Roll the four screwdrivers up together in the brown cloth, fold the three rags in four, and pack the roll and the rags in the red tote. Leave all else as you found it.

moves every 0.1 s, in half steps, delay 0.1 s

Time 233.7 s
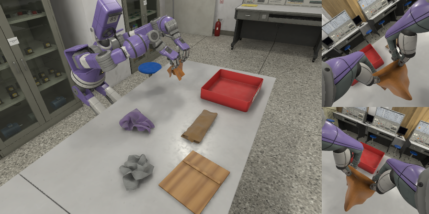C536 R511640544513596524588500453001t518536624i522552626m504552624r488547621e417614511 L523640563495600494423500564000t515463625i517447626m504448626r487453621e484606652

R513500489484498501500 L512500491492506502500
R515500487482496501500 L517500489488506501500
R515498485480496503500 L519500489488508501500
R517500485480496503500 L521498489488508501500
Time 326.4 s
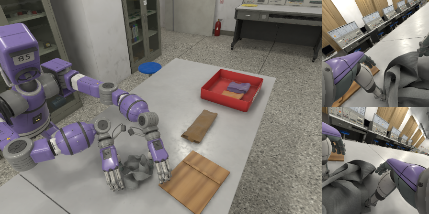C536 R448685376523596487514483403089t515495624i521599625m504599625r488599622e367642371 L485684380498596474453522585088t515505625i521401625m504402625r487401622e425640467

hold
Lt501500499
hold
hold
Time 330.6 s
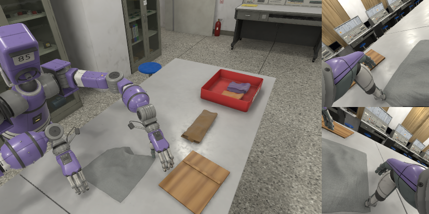C536 R408685374514599493554486417088t515495624i521599625m504599625r488599622e333640346 L488685395504598480446519582088t515504624i521401625m504402625r487401622e432634486

R500504500
Rt499499500 Lt499501500
L500500502
L500492504
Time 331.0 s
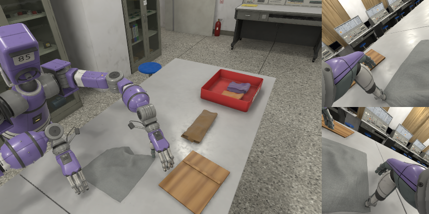C536 R408685374513599493555486417088t515495624i521599625m504599625r488599622e333640346 L488685395504598480446519582089t515505624i521401625m504402625r487401622e432634486

L500480506
L496466508
L491460512t500499500e503468520
L489462521500498500500
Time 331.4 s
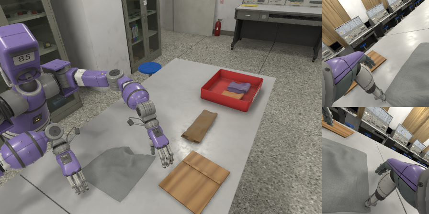C536 R408685374513599493555486417089t514495625i521599625m504599625r488599622e333640346 L487679397505598480446519582089t514506624i521401625m504402625r487401622e432630489

Rt500499499 L482464533
L473466551502496502500
L467468562504496502500
Rt500499500 L461470568504494502500
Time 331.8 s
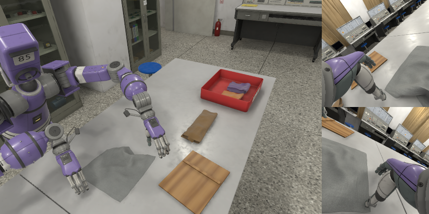C536 R408685374513599493555486417089t515495624i521599625m504599625r488599622e333640346 L482671407505598481443518580088t515505624i521401625m504402625r487401622e433623502

L457476568504494504500e488470578
L451482566504494504500e486474573
L443490565504494502500e482480577
L437496563504494502500e480486573
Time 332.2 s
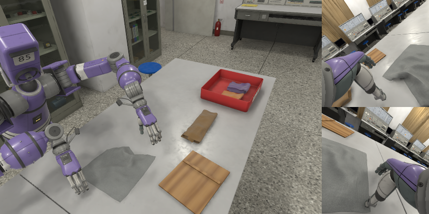C536 R408685374513599493555486417089t515495624i521599625m504599625r488599622e333640346 L473668419504599484440516578088t515505624i521401625m504402625r487401622e431619514

L437498559504494502500
L435500559504492502500
Rt500500501 L437500559504492502500
L437500559504494502500
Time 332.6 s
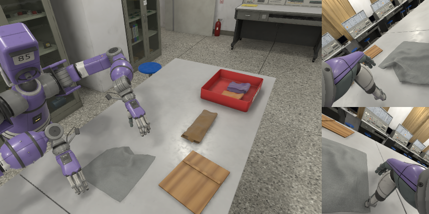C536 R408685374513599493555486417089t515495624i521599625m504599625r488599622e333640346 L458667433504599486435514575088t515505624i521401625m504402625r487401622e425618532

L441500555504494502500
L447500549504494502500
Rt501500499 L456502540504496502500
L469502526502498502500
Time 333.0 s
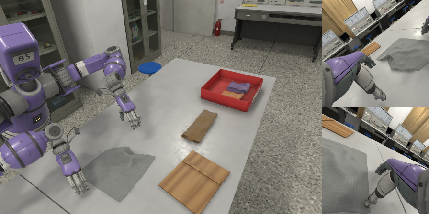C536 R408685374513599493555486417089t515495625i521599625m504599625r488599622e333640346 L448667443504599488432512573088t515505624i521401625m504402625r487401622e421620541

L481500517502498502500
hold
hold
hold
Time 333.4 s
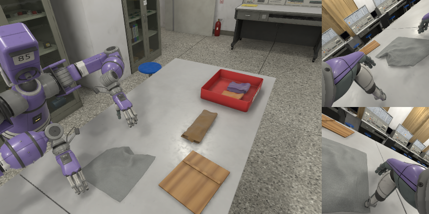C536 R408685374513599493555486418089t515494624i521599625m504599625r488599622e333640346 L445667446504599489431511572088t515505624i521401625m504402625r487401622e419621545

L502504490500500500500
L505506480498498498500
L510512464498496498500
L514516451498494496500
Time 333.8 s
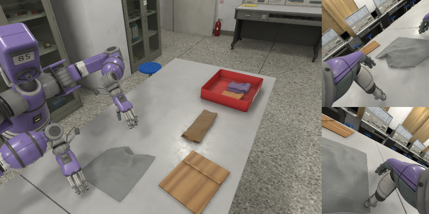C536 R408685374513599493555486418089t515494624i521599625m504599625r488599622e333640346 L445668443504599488431512571088t515505624i521401625m504402625r487401622e420620543

L519522435496492494500
Rt501501501 L522522427494492494500
L522524423494492494500
L522526421496492494500
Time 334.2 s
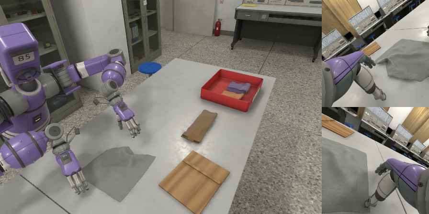C536 R408685374513599493555486418089t515495624i521599625m504599625r488599622e333640346 L449672430508599486427516567088t515505624i521401625m504402625r487401622e426620531

L522524425496492494500
L519522437496492494500
L512526457
L505528472498498498500e506508466
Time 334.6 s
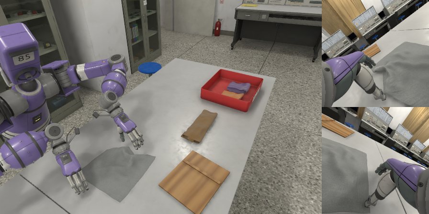C536 R408685374513599493555486418089t515495625i521599625m504599625r488599622e333640346 L454678415513598485424520562088t515505624i521401625m504402625r487401622e432623512

L503526486
Rt501501500 L500522494
L500522500
L500518500
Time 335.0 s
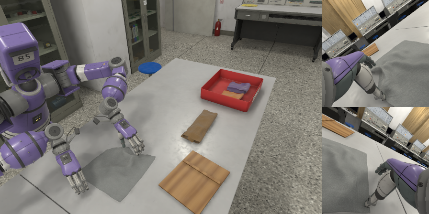C536 R408685374513599493555486418089t515495625i521599625m504599625r488599622e333639346 L454683413514598484424520562088t515505624i521401625m504402625r487401622e432624510

L500512500
hold
Lt501500500
hold
Rt501502500 L500502502
L498502508500498500500
